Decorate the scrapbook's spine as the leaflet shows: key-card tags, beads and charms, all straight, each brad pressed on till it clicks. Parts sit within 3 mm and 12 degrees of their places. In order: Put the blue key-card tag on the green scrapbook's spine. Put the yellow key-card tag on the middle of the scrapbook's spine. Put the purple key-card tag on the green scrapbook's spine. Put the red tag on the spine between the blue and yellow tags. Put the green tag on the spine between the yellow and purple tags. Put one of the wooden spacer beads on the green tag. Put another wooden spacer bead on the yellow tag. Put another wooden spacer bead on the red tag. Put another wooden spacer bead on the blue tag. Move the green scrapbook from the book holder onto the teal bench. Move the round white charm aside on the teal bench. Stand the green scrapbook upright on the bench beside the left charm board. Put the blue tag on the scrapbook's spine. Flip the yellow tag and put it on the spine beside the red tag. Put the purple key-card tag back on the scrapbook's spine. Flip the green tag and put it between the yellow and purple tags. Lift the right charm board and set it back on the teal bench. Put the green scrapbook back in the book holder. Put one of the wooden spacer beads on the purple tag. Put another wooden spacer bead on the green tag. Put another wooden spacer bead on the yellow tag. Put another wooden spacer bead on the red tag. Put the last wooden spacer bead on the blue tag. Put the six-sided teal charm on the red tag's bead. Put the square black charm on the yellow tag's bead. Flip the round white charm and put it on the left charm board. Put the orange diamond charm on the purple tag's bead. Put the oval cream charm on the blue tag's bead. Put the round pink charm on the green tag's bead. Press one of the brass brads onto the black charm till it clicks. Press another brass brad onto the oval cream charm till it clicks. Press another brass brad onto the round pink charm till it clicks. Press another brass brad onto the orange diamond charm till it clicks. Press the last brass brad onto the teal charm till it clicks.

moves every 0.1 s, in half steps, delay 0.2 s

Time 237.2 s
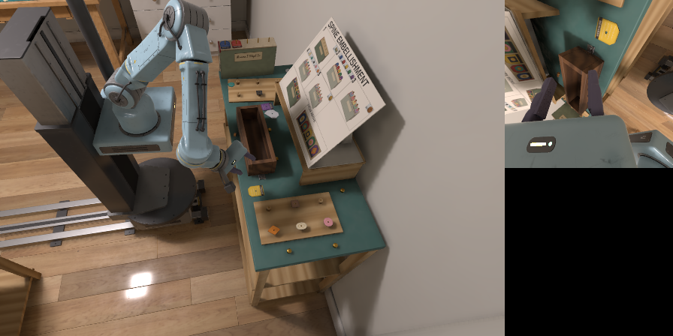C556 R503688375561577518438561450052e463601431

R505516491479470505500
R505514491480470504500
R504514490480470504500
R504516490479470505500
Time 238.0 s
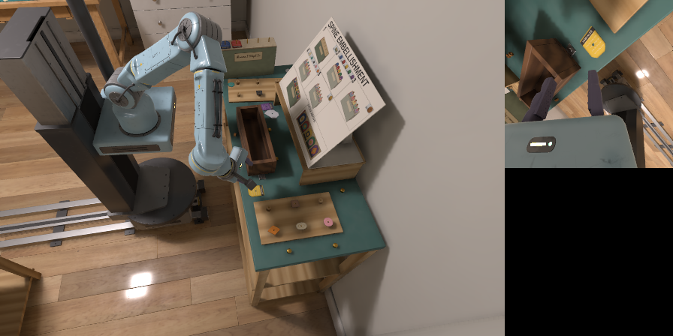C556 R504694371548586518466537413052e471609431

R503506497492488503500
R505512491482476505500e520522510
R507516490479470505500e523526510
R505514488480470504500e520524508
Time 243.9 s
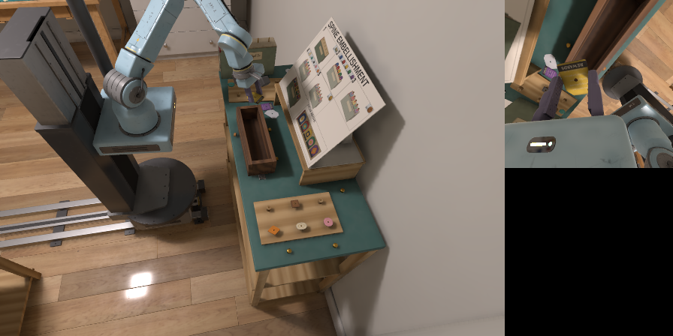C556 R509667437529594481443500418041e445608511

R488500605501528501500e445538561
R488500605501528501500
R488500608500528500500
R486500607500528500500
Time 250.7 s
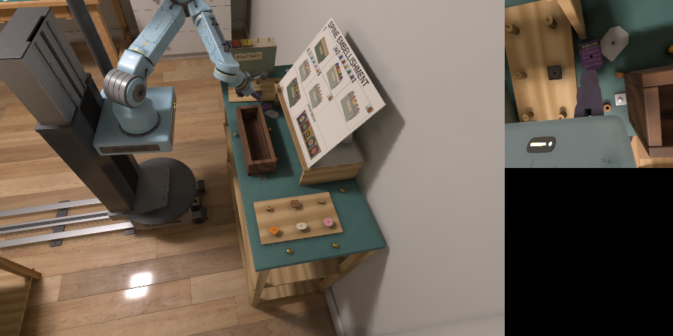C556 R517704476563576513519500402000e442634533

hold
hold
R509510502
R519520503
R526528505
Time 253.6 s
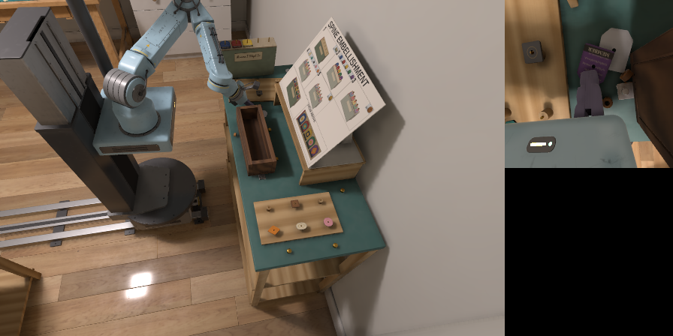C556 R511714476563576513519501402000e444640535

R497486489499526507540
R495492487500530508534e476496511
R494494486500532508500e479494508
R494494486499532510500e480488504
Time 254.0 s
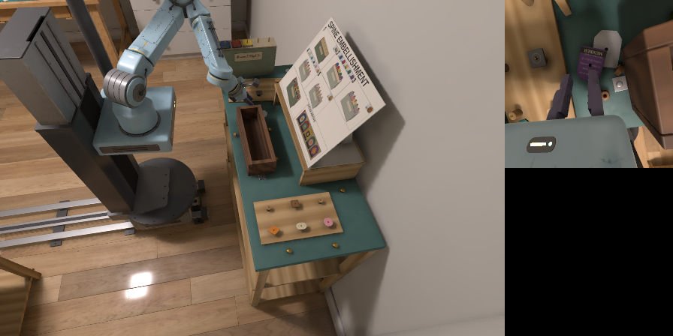C556 R510710474562579505507501400032e440636535

R495494487499532510500
R495496487499530510500
R495496490499524507500
R495498493500518506500
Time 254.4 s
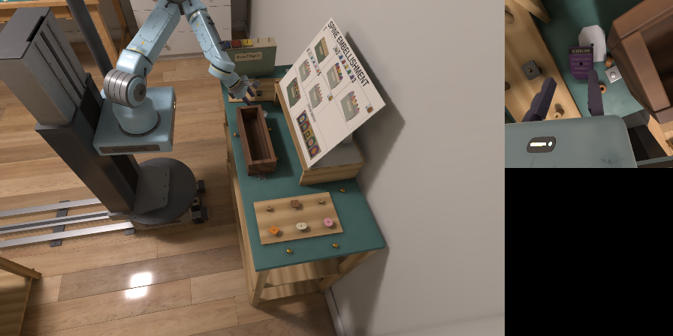C556 R509708471555583491483500401052e436634536

R497498497
hold
hold
hold
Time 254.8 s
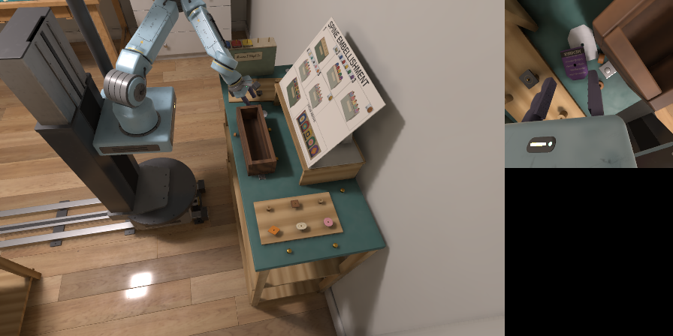C556 R508708469550585484470499405052e435631535

R515514495497502500500
R529528492496502502500
R531534493496500502500
R521528495
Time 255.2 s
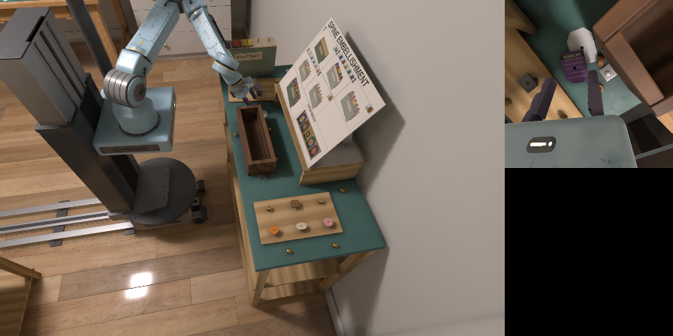C556 R510710469550585482469498405052e436632535

R511518499
R506508503
R502502504
R500502503
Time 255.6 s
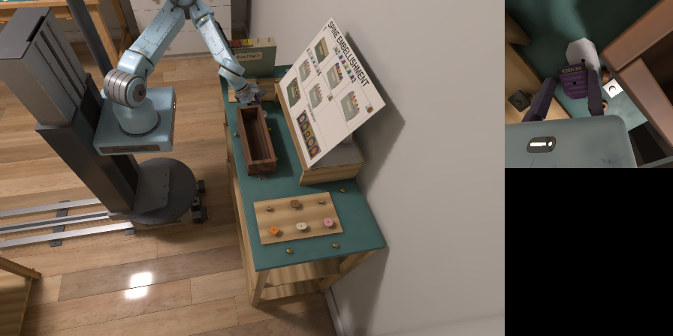C556 R514715468549585481469497405052e441638535

hold
R500502500500500500486
hold
hold
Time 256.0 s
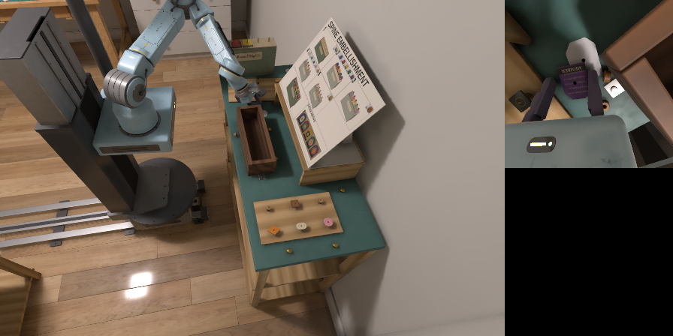C556 R514715468549585481469497405052e441638535

hold
R500500500500500500493
Re499508504
R500498500
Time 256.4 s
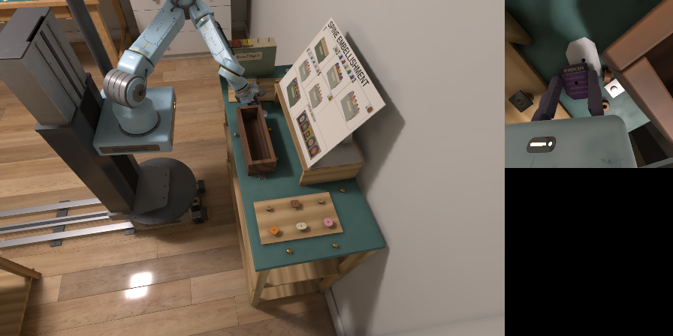C556 R514715468549585481469497405041e441638535

R499486504
R496468507500502500500
R487452520500508500500
R480440533500514500500e438452506
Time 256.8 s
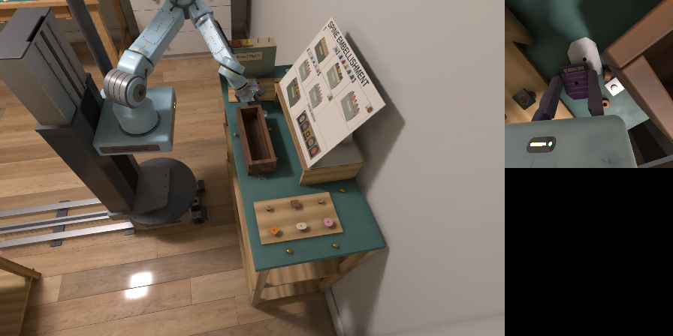C556 R514713469549585481469497405041e440638536

R474430544500520500500e423458511
R470424548501524501500e416470515
R468424550501528501500e420488519
R470428551501530501500e426504522
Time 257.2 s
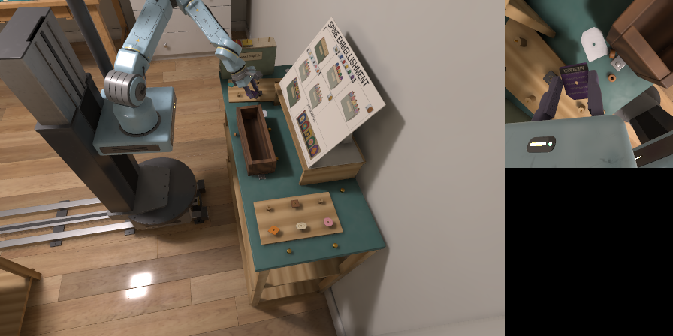C556 R509699477547585476458498409041e428628537

R473430554500532500500
R477434558500534500500
R483436566501536501500
R490442570501536501500
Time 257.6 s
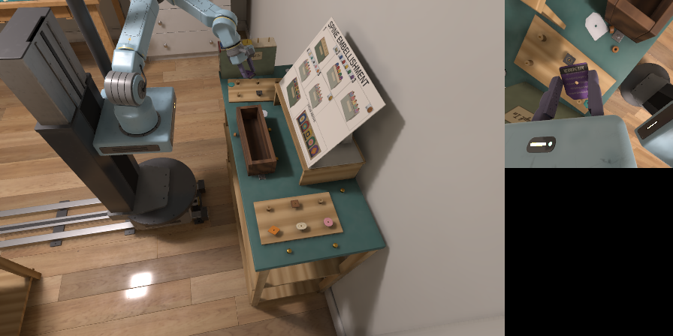C556 R503683488541585467439498421041e411628541

R502454575501536501500
R512462582501536501500
R524474584501536501500
R532486586503536500500
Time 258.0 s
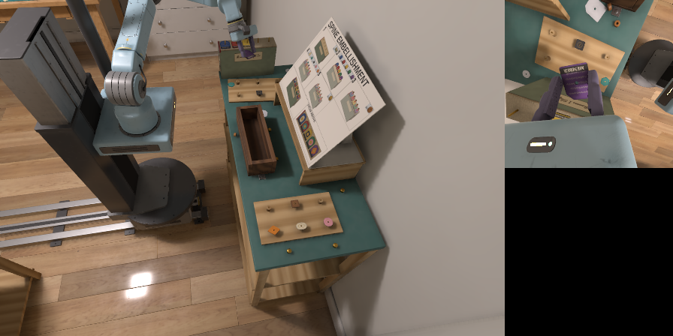C556 R502671504530586459420499440041e406631543

R538496586503534500500
R541500586503532500500
R543504583503528500500
R542506576503524500500
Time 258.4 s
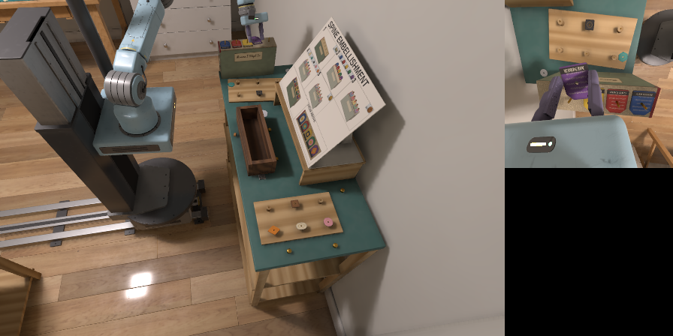C556 R509667523518586453407499462041e416633542

R536506568503518500500
R531508558503514500500
R523510543501510501500
R517514526501504501500
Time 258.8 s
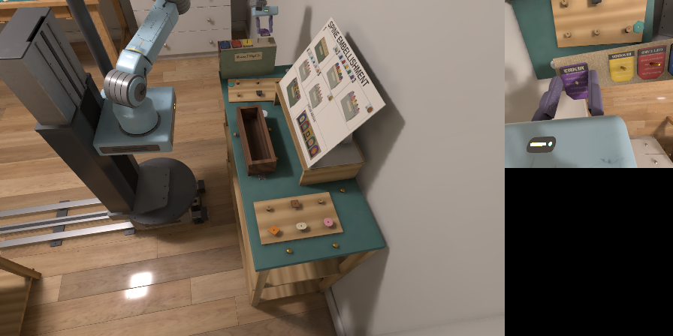C556 R517668539511587451403500478041e433635537

R509512514
hold
hold
R500500497
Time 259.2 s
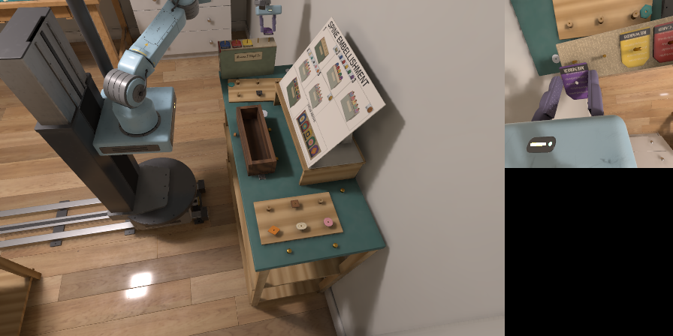C556 R520670544509587451402499481041e442637534

R503500481
R508502464
R508506464
R506510476
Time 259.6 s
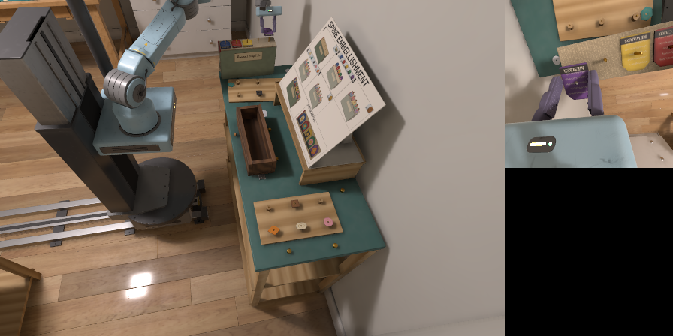C556 R521670541509587452402499481041e442637534

R504512490
R501514496
R500514500
R499516501
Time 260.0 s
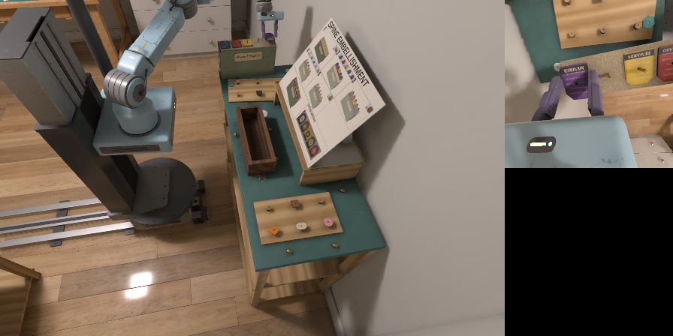C556 R522673537509587452402499481041e441638535

R500520500
R500520500
R500512500
hold
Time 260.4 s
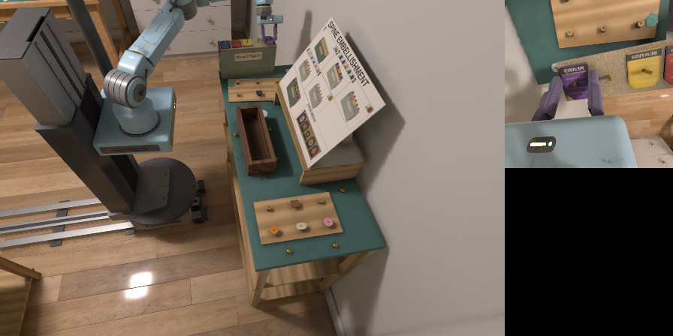C556 R522677537509587452402499481041e440640536

hold
R500500500500500500510
R500500500500500500507
hold
hold
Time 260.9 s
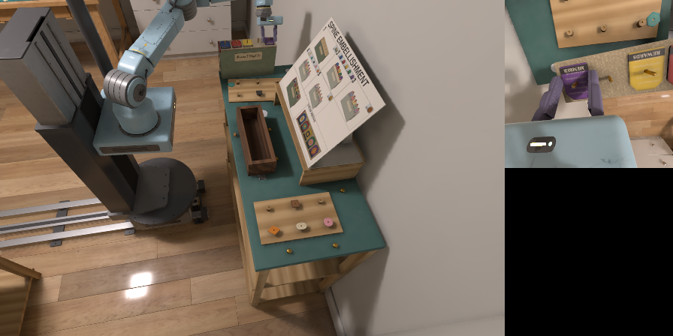C556 R522677537509587452402500481041e440640537

R499492499
R496474499
R492462482500494500500
R491460454499484499500e459482512
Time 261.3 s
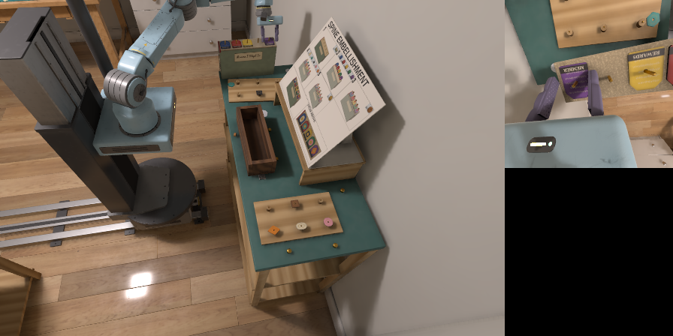C556 R522677537509587452402500481048e439640537

R490470428498476496500e444476517
R490484410496468496500e437470513
R490494404496464496460
R492498408496462496460
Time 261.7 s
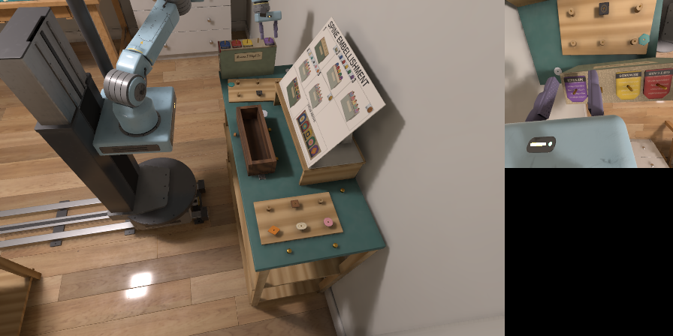C556 R520669528516587452405501470048e432635538

R493502415494462495460
R493508418494462495466
R492516422494462495500
R494524427496462496500
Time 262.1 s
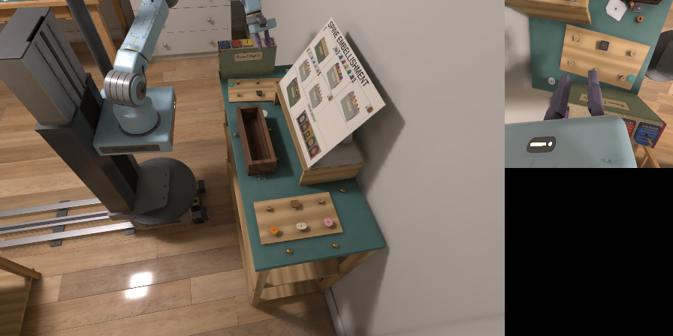C556 R518669508531584456416502445021e421630540

R494534432496462496500
R496544434497462494500
R495548446496466496500e508444461
R497546459496472496500e514444458
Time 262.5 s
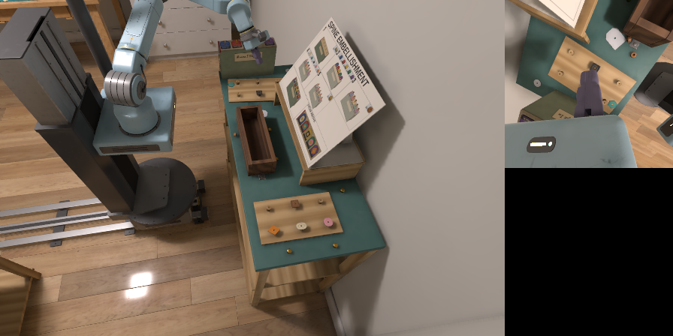C556 R517674491546582464435503424000e417624538

R497542470496476496500e522448455
R499542472497480497500
R499538477499482499500
R499534483499486499500e529462451
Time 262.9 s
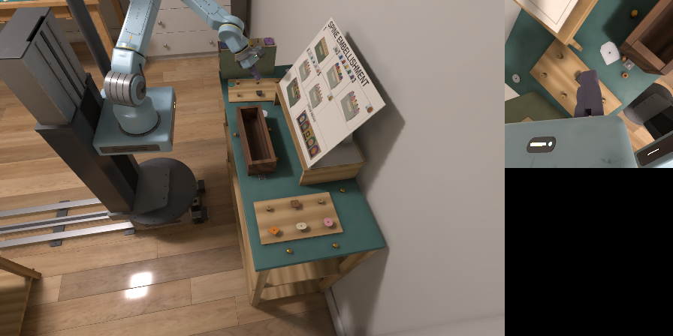C556 R516684482555579473454502411000e420612529

R495532485499488499500e524488476
R495532485499488499500
R499530486499486499500
R501536482499486499500
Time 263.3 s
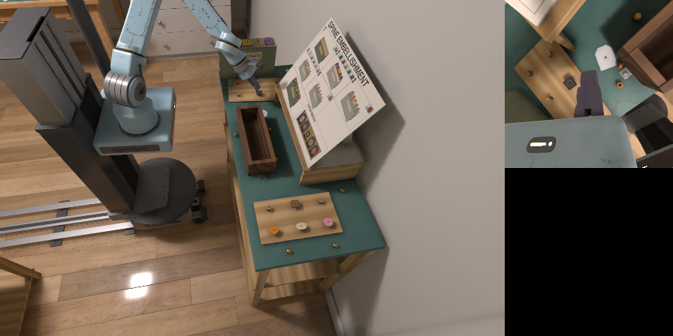C556 R515692477558578478463501407000e427605520

R499548475497484497500
R499546475497488497500
R499534480500494497500
R499520489
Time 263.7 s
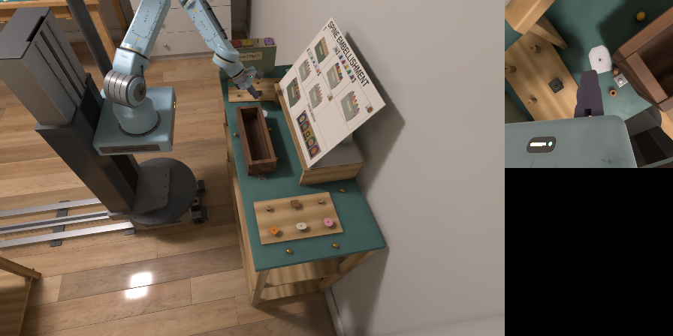C556 R515701473561577483473500404000e433616527

hold
hold
hold
R510510498
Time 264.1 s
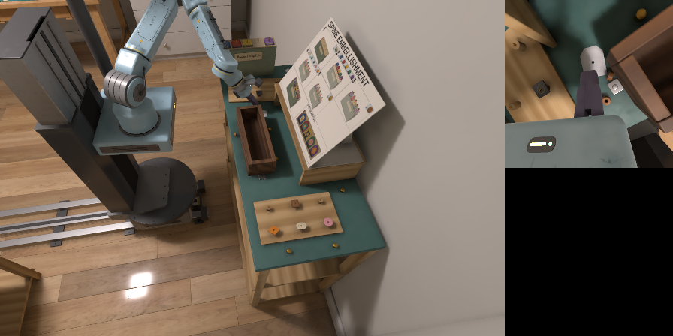C556 R515706470563577485476500403000e437623529

R520520496
R524526495
R524526495
R517524496
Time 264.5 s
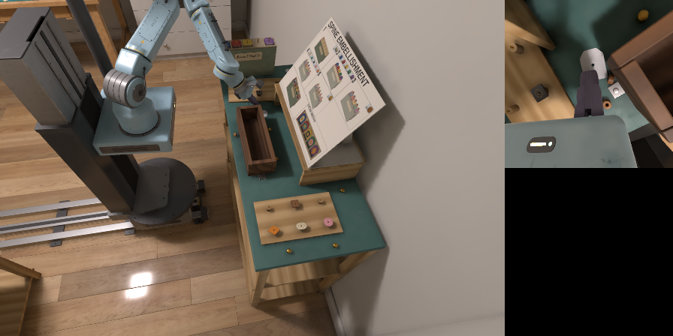C556 R517708470562577485476500403000e439625529

R510518498
R503514500
R500514500
hold
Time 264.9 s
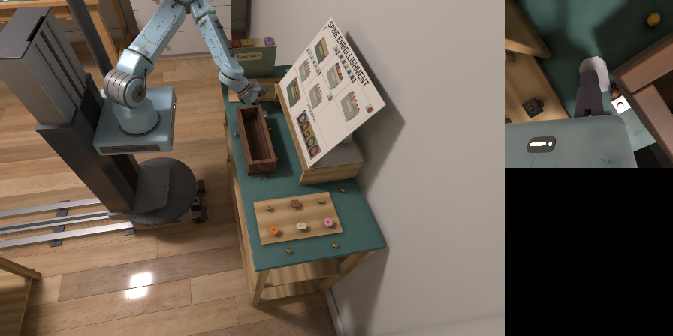C556 R521713469563577485476501403000e444630529

R499504501
R498504509499504501500
R495504517499508501500
R494504524501512501500
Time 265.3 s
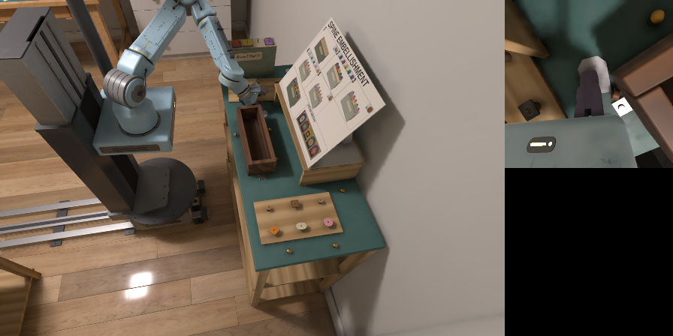C556 R521714469563576485476501403000e445632530

R495504526501514501500
R497504524500512500500
R497504521500510500500e485494505
R498504511e492496503
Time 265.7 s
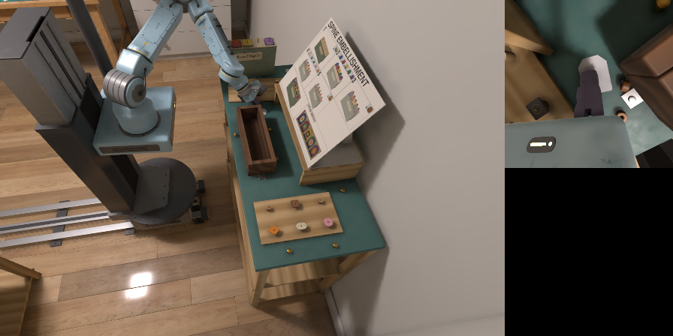C556 R520714473561577479468500405000e441629531

R499504507e496498502
hold
hold
hold
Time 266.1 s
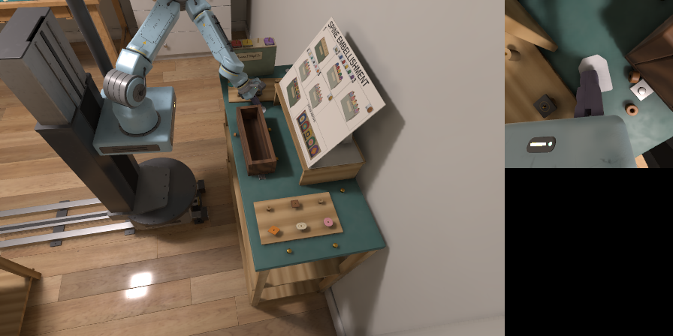C556 R519714475560576476463500407000e438628532

R499492499501500501500
R497480494
R492472488499500499500
R485476487498496496500
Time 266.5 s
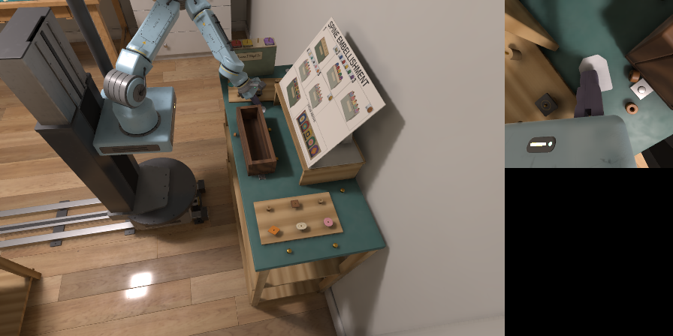C556 R519713476560577477463500407000e438627531

R472486483498492493500
R467492480497490492540
R470496486497492492540
R478498488498494493540
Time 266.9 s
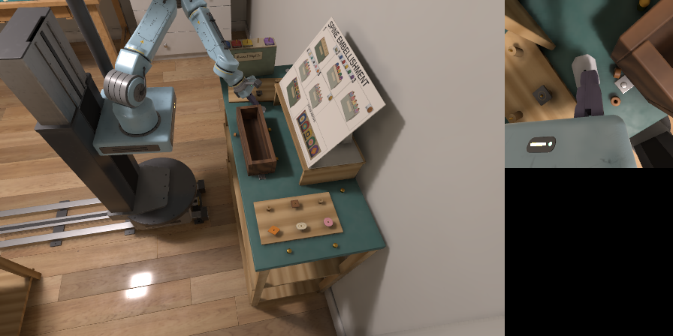C556 R514709472563574478467500406000e435626532

R488498492498496496540
R497500497499498499529
hold
hold
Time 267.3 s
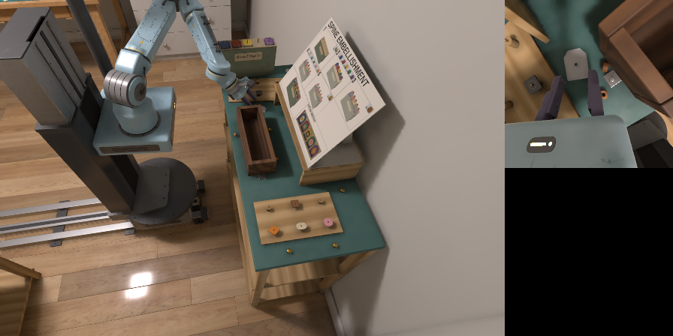C556 R510708470567571480471500404045e433631536

hold
R511506497
R522514493
R528520490
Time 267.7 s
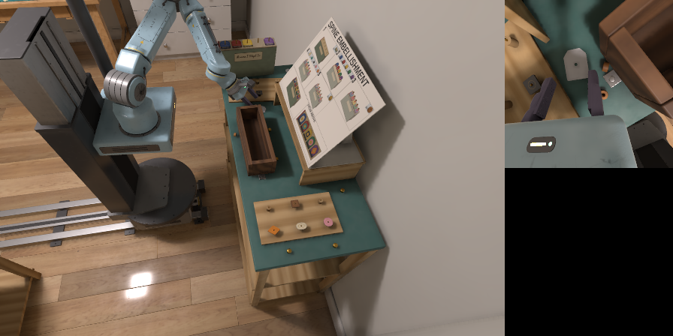C556 R511709470567571480471500404052e433632536

R527522492e531528499
R520522493e523528502
R513520498e514522502
R506514503e506514503
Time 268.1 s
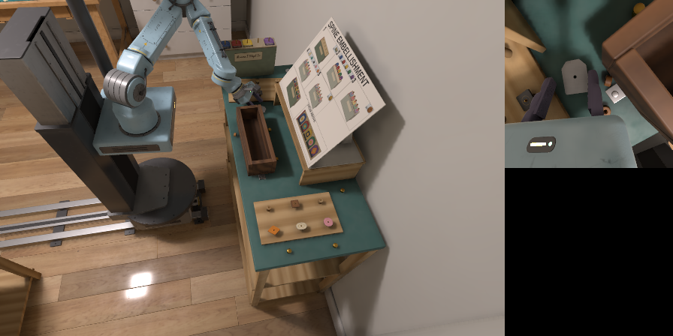C556 R516713468567571480471500404052e439636536

R503506508e497508506
hold
hold
R500504503501500501486
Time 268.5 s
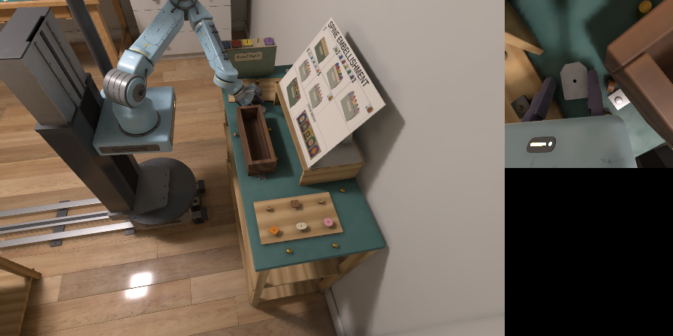C556 R518715468567571479471500404051e440640536

hold
hold
hold
R500496503500500500494
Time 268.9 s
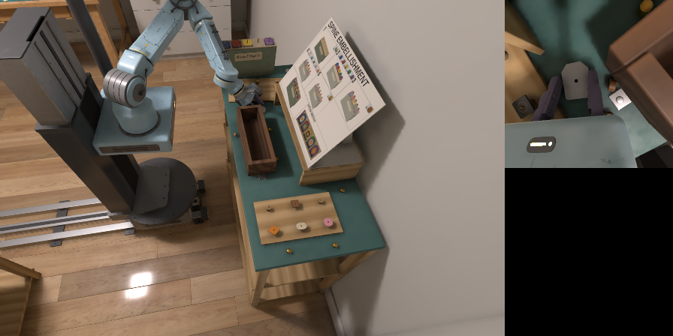C556 R518715469567571479470500404041e440639536

R500484503
R500464500
R501448499
R500442500
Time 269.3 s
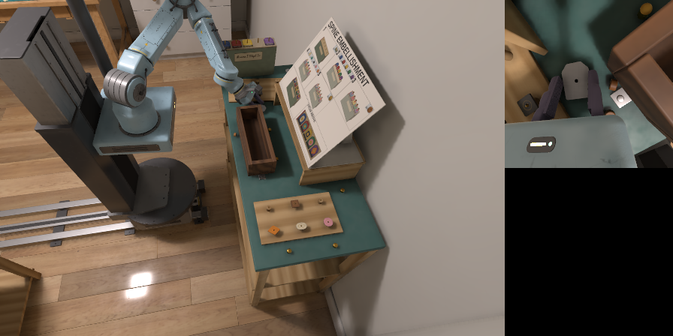C556 R518713469567571479471500404041e439638536

R500446500
R500462500
hold
R501502501
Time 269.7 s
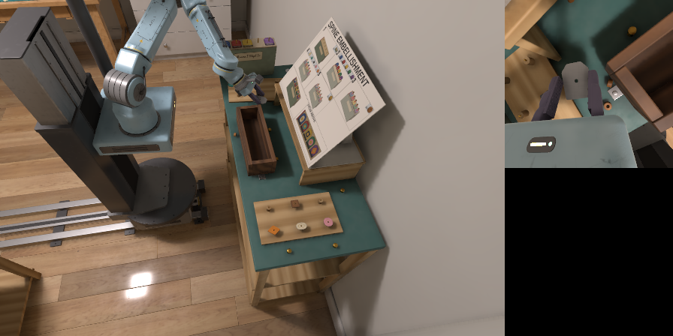C556 R518701469567571480470501404041e435625532

hold
hold
hold
R495488493506504500500
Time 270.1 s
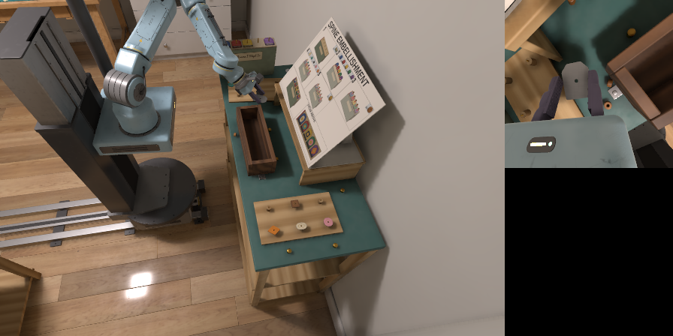C556 R518700469567571479470500404041e435624531

R490474488513508501500
R484460480521512500500
R480452474527516500500
R481452464528520499500
